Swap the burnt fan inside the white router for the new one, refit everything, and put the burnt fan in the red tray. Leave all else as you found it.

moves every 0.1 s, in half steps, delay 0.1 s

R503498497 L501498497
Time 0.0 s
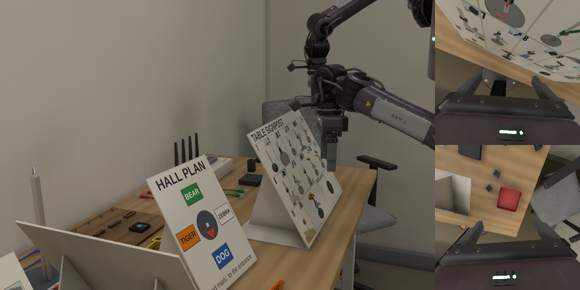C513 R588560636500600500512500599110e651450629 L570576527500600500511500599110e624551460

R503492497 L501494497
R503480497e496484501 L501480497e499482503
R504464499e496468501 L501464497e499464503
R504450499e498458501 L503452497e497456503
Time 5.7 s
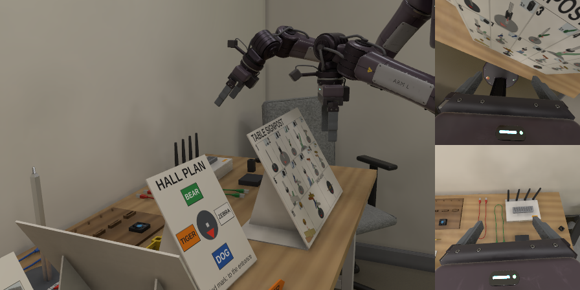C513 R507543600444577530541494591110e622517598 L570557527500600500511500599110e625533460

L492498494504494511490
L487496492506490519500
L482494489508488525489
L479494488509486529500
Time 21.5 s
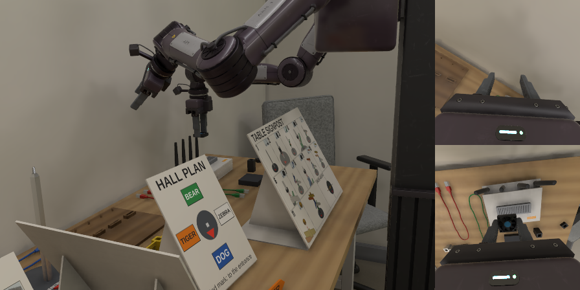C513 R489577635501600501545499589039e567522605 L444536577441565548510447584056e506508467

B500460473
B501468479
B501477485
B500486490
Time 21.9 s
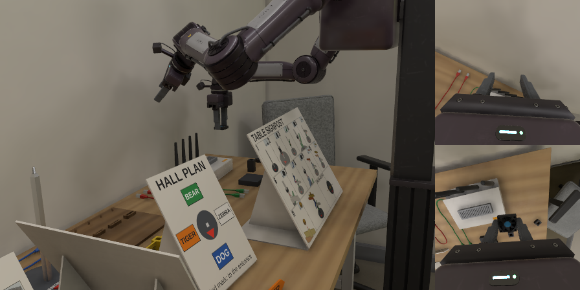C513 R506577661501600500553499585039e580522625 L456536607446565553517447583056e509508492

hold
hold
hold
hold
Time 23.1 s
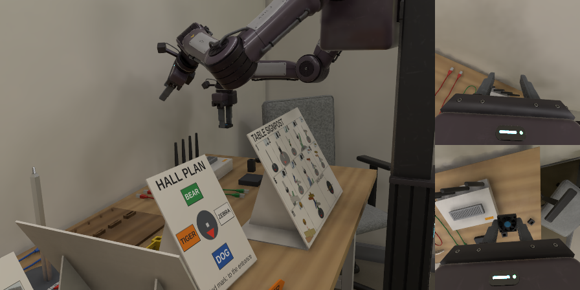C513 R509577665502600501554498584039e583522629 L459536612447565554519447582056e509508497

R503524500e497524505 L503526500e498528504
R504540499e498536507 L502540499e498538504
R502546499e499538511 L502546499e500542503
R502546499e499536511 L502546499e500542503
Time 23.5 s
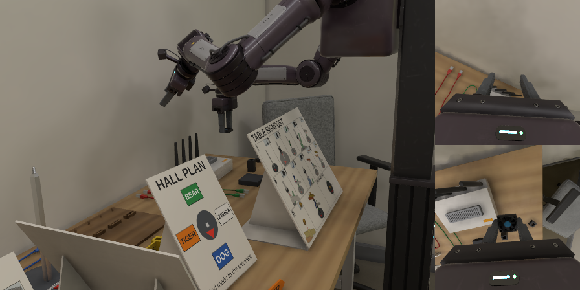C513 R509583666502600501554498584039e584527629 L459542612447565554519447582056e509513497

R502540499e498536507 L503542497e500540503
R504530499e494536502 L503530497e499538506
R504514499e492524499 L504514499e498528507
R502500499 L503500500
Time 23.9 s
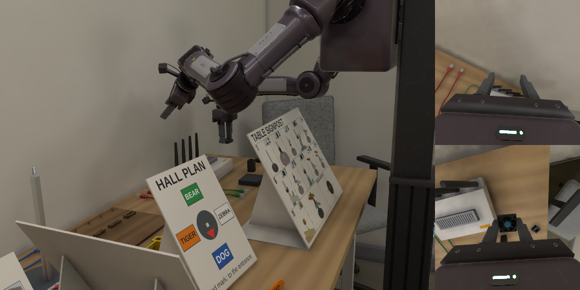C513 R509592666502600501554498584039e584536629 L459552612447565554519447583056e509522496

hold
hold
hold
R514510501500496500500 L502500499
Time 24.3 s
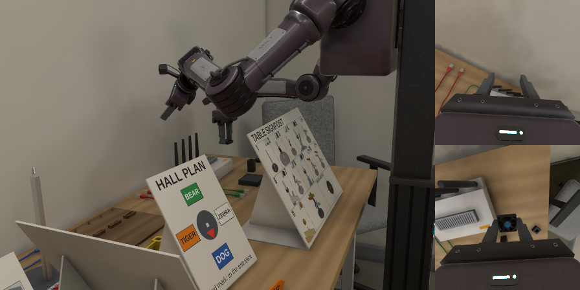C513 R509592666502600501554498584039e583538629 L459552612447565554519447582056e509523497

R527524504498490501500
R538542508498484501500
R546558509498482501500
R539564507498486501500
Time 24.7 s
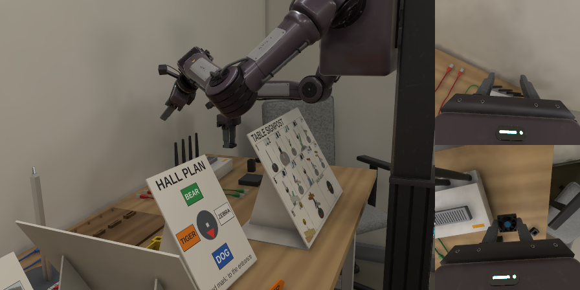C513 R514598667501600500548499588039e588539630 L459552612447565554519447582056e509523497

R525562505500490503500
R513552503
R506536501
R502520499
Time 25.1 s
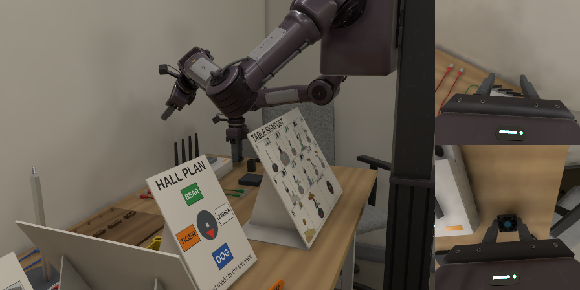C513 R520612668500600500541500591039e595540636 L459552612447565554519447583056e509523497

R500510497500500500514
hold
hold
hold
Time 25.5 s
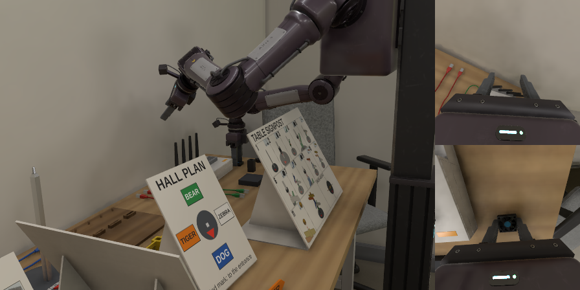C513 R519615668500600500541500591039e596540637 L459552612447565554519447582056e509523497

hold
hold
hold
hold
R502486499 L503504500499496496500
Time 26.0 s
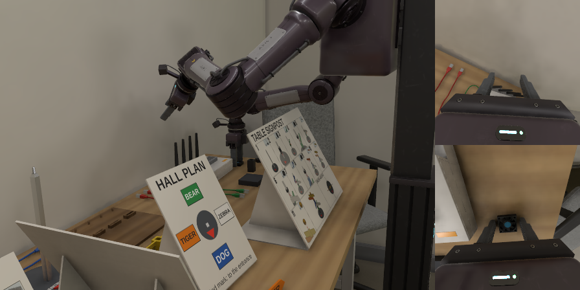C513 R519615668500600500541500591053e596540637 L459552612447565554519447582056e509523497

R500472497500500500503 L504510505497490490500
R497454497498500501500 L505518512496484483500
R493444498498498504493 L507524515495478478500
R480452501495496512500 L513526515495476475500
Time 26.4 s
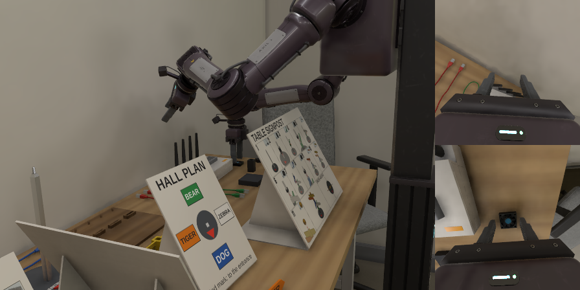C513 R519609668500600499541501591056e595541635 L459554613448570549508447584056e510526503

R466468500491496520482 L516526516494476474500
R453482500489496527500 L518526516494476474500
R446490501487494531483 L521526516494474474500
R446492501487494531500 L524526517494474474500
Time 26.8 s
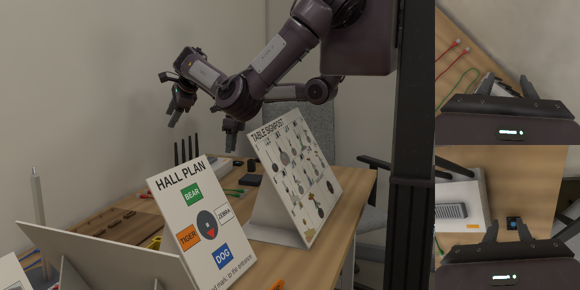C513 R511602668485599493537512592038e592540634 L462561617456582537482451586056e515530518

R445490499487494531492 L528526518495476475500
R445490499485494533500 L531526516495476475500
R448490499487494534492 L536528515497476474500
R449488501488494533500 L542528517498476473500e521492550
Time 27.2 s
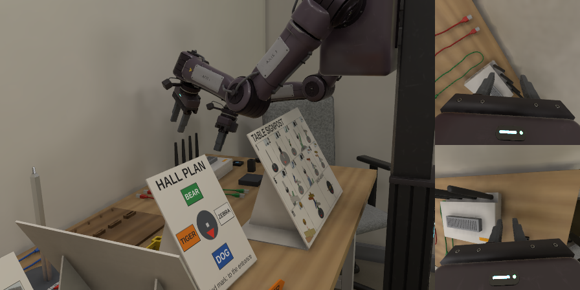C513 R497600668460589480526532591015e590537638 L468568622469592525454463580056e524532536

R452490498489494530497 L545528517498476473500
R462490498491496523500 L545528517500476474500
R476492496494498515500 L548532517502476475500
R490494498 L548532517504476473500
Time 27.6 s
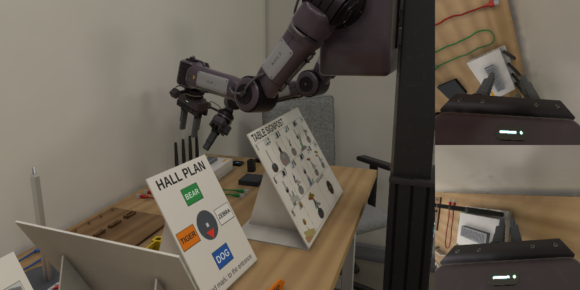C513 R488599669445579472515543589010e586534640 L477574626483596520435474572056e528531543

R499496496500500503500 L545532517504476473500
L541536518507476474500
L535540518510476474500e496490511
L524542517511476475500e485486507
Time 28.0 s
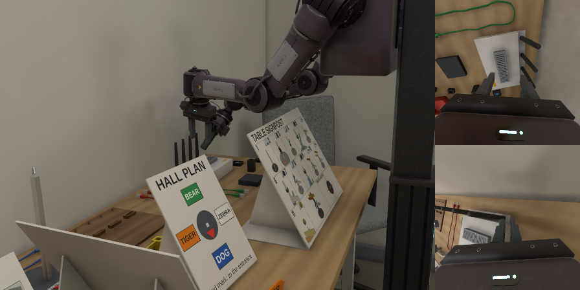C513 R486598669442576471513544589010e586534641 L487582631499598521419487557056e534531548

L513542515511478478500e482484507
L506534511509484482500
L501520507508490488500
hold
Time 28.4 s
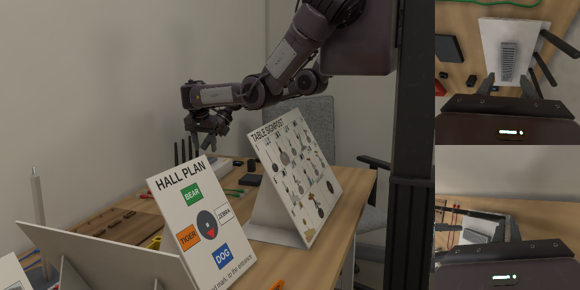C513 R486599669442576471513544589010e586533641 L490592635512595529409498542056e531529549

L503500497502498499500
L502498496
hold
hold
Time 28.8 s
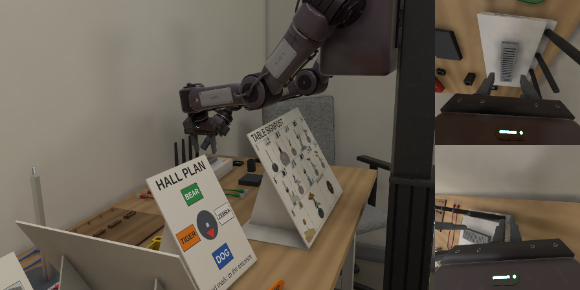C513 R486599669442576471513544589010e586534641 L490593636514594531408500540056e531529549

hold
L503496495
hold
L503496495
hold
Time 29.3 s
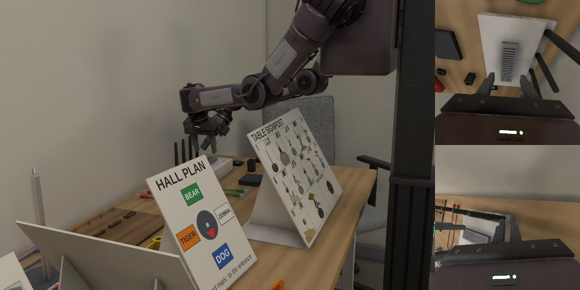C513 R486599669442576471513544589010e586533641 L490593636514594531409500540056e531529548

L502498496
hold
R499500496 L502502496
R496508493 L502510496
R491518489 L502520496
R484526487 L500530497
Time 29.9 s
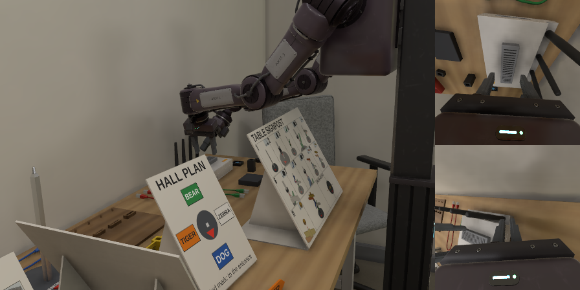C513 R485600668442576471513544589010e585533641 L490595635514594531408500540056e531529548

R484528487 L500534497
R490526490 L503528497
R495518494502502499500 L503518497
R501514494 L503510497
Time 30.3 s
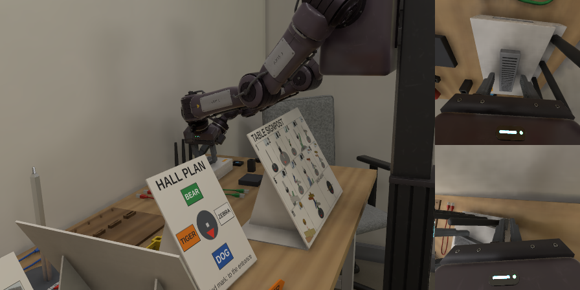C513 R482607667443576471514544589010e581530642 L490602636514594531409500540056e530529548

R503510495 L502504496
R503506495
R503508495
hold
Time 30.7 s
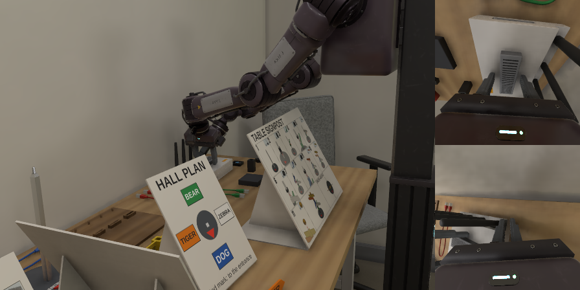C513 R482608667442576471514544589011e580528643 L491603635514594531409500540056e530528548

hold
hold
L500498497500502500460
L500498497500502500460
L500498497500500500460
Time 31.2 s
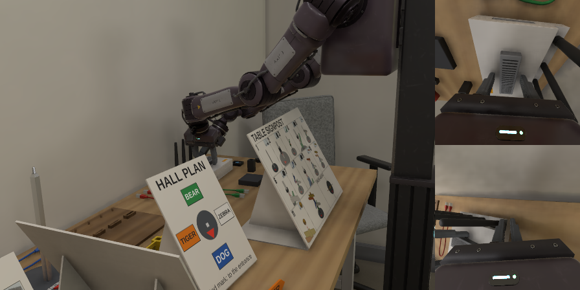C513 R482608667442576471514544589011e579528643 L491603635514594531409500541056e530528549

hold
L502500499500500500460
L502500499500500500463
hold
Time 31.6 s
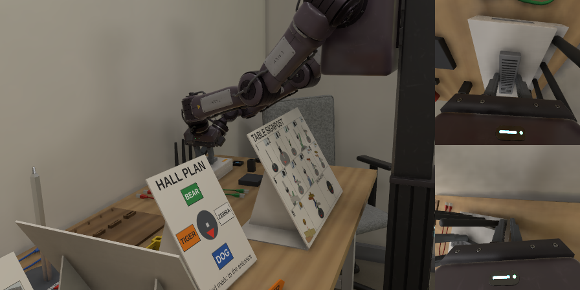C513 R482608667442576471514544589011e579528643 L490603635514594531409500541036e530528549

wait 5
L500496497
L500494497
L502486499
L500478497
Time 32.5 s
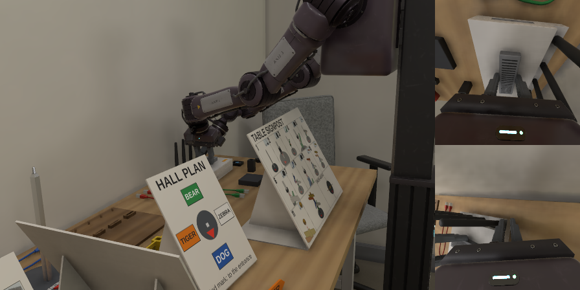C513 R482608667442576471514544589012e579528643 L490603635514594531409500541036e530528549

L500476497
L500484497
hold
hold
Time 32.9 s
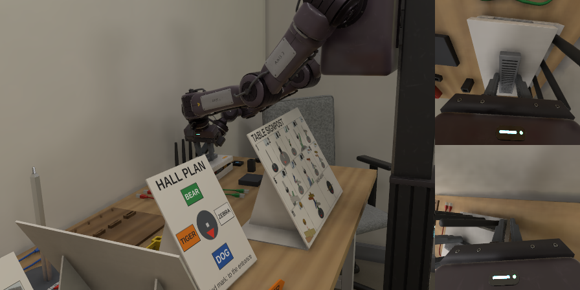C513 R482608667442576471514544589011e579528643 L491600635514594530409500541036e530528549

L499496498
hold
R503506495 L499494498
R503500495 L503486497
R506490495 L506478492
R514470499 L502466475502504496500
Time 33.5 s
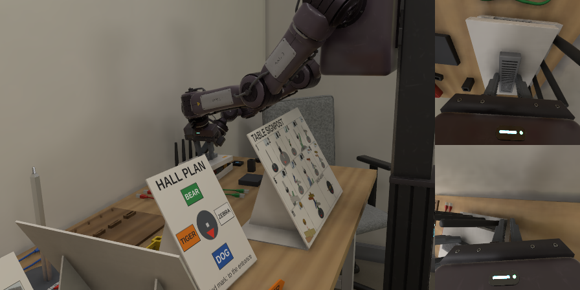C513 R482608667443577471514544589010e580528643 L491598635514594530409500541036e531529549

R523454502500502500506 L497460453499508493500
R527456498499508496500 L490462431495514491500
R529468491496516493507 L481470417493518488500
R524482482495524488500 L474482418493518485500
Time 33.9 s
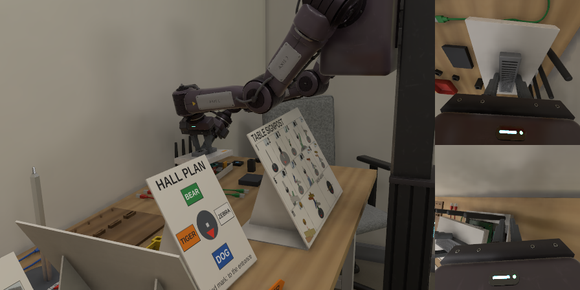C513 R487600667443578473519544588010e586534639 L489590624521594528412505548036e533531547

R521492475494530487508 L472492425492516484500e467474507
R520496473494532487500 L467498431494514489500e462476495
R522496474494532487504 L465502438496514495500
R521494478494532487500 L471504449498510501500
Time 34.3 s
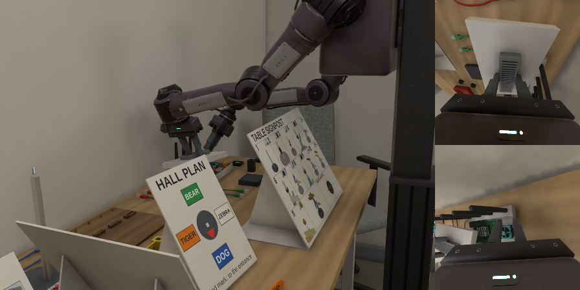C513 R491599663446583483543545578026e593542629 L481589609532593521419515557036e527527548

R515498480494530487503 L484504464501508504500
R509500485494530487500 L495500481
R506500492496530485503
R505500493496530485500
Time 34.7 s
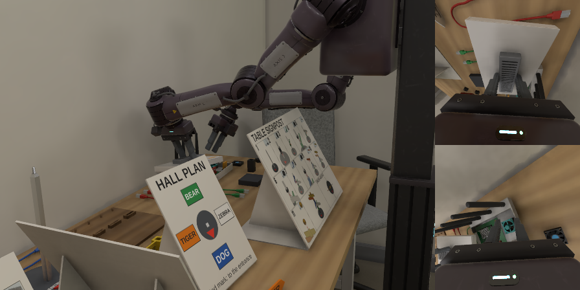C513 R494598659452587491565542563032e596545622 L477590603531593519422514561036e524526545

R502500493494532487503 L503498497
R502502493494532487500
R504500492496532485503
R504498492494532484500
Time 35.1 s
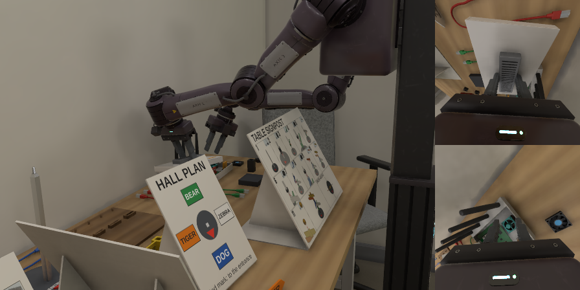C513 R494599658461592498583536543038e596545619 L477590603531593519422514561036e524526545

R504500492494532484503
R504500492496532485500
R505500493494534487503
R506500492494534487500
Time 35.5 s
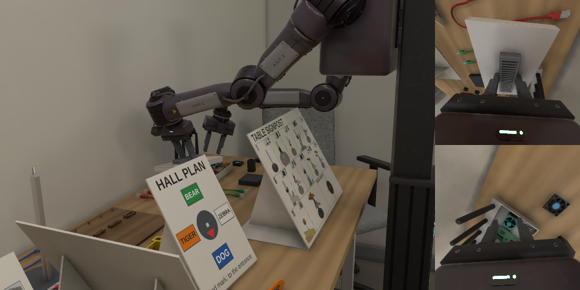C513 R495599656472596502595527518044e593545619 L477590603531593519422514561036e524526545

R505500491494532484503
R504500492494532484500
R505500491494532487503
R505498491494532487500
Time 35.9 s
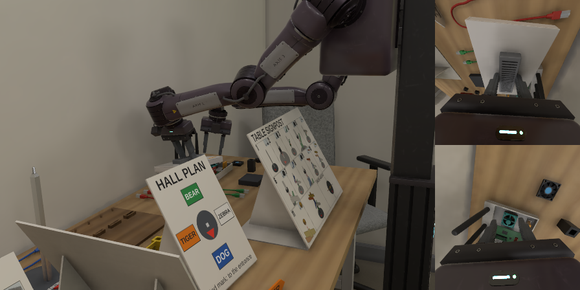C513 R495600655484599503598516492050e589543620 L477590603531593519422514561036e524526545

R505498491496530485503
R504498489496530485500
R505500491495528488500
R504498492495522491500
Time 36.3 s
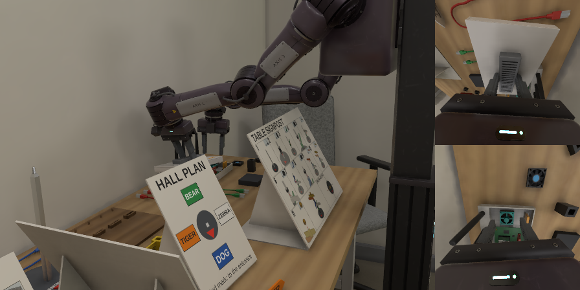C513 R496600653496600501595504468053e585540621 L477590603531593519422514561036e524526545

R503498495498514494500
R503498497500506497500
hold
R503498500500500500500
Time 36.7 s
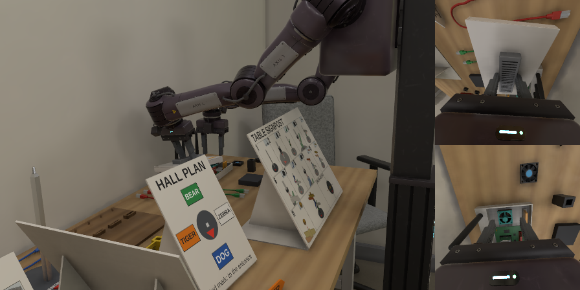C513 R496600652500600500591500460053e582539621 L477590603531593519422514561036e524526545

R502498499
hold
hold
L504496499
hold
L506496498
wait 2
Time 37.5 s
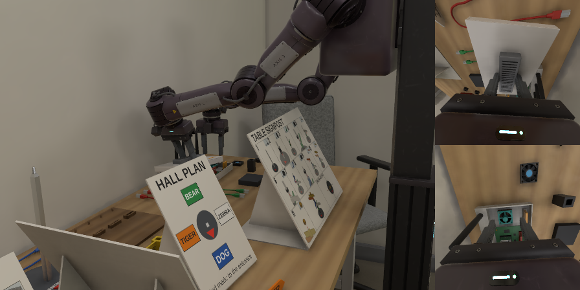C513 R496600652500600500592500460053e582539621 L477590603531593519422514561036e524526545

hold
R500508497
R497520497
R495530497
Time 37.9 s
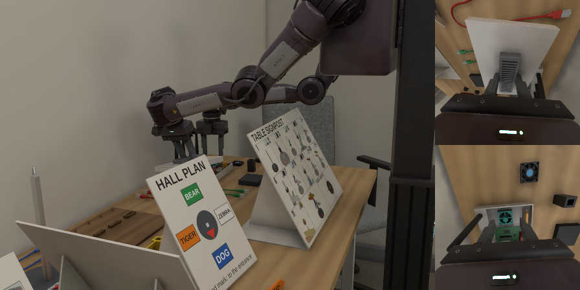C513 R496602652500600500592500460053e582539621 L477590603531593519422514561036e524526545

R493538495
R496538495
R499530498
R502520499
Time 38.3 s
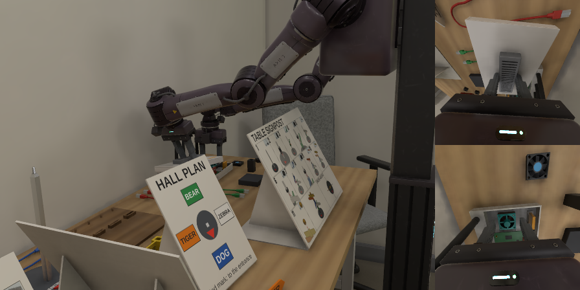C513 R494610651500600500591500460053e579537621 L477590603531593519422514561036e524526545

R503514497
hold
hold
R502498499500500500460
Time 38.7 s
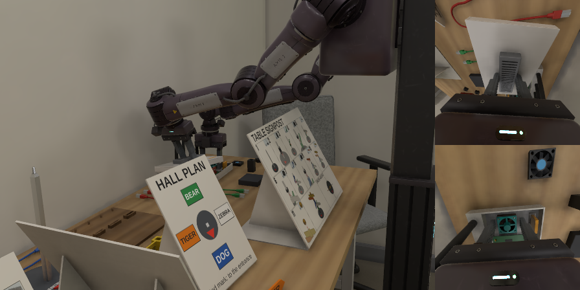C513 R494613651500600500591500460053e578536621 L477590603531593519422514561036e524526545

R502498499500500500460
R502496499500500500460
hold
hold
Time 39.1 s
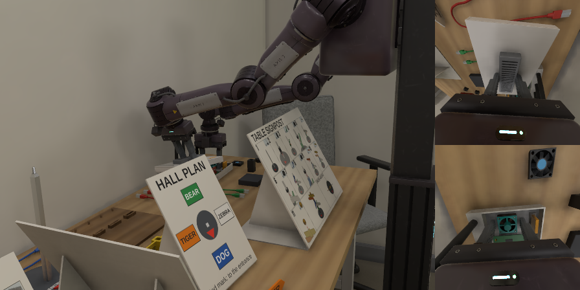C513 R494613651500600500591499460048e578536622 L477590603531593519422514561036e524526545

R504498499500500500460
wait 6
R504496499
R504492499
R502488499
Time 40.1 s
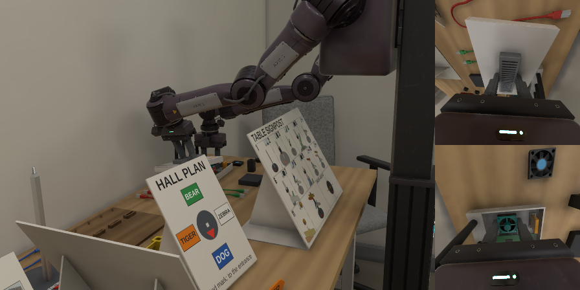C513 R494613651500600500591499460039e578536621 L477590603531593519422514561036e524526545

R502484499
R502486499
R503490500
hold
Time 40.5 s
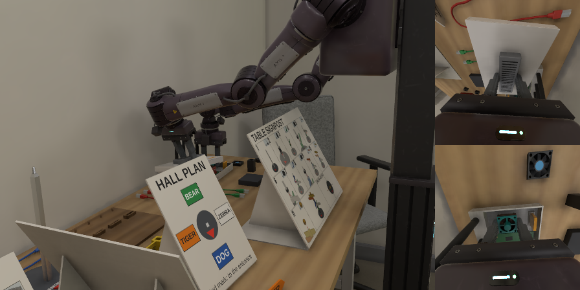C513 R494610651500600500592499460039e578536621 L477590603531593519422514561036e524526545

hold
R503488497
R507478499
R513470510
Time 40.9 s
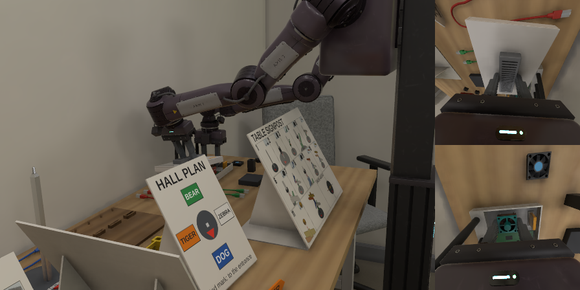C513 R494609651500600500591499460039e579537621 L477590603531593519422514561036e524526545

R517468527
R522480555
R524500573
R518522563
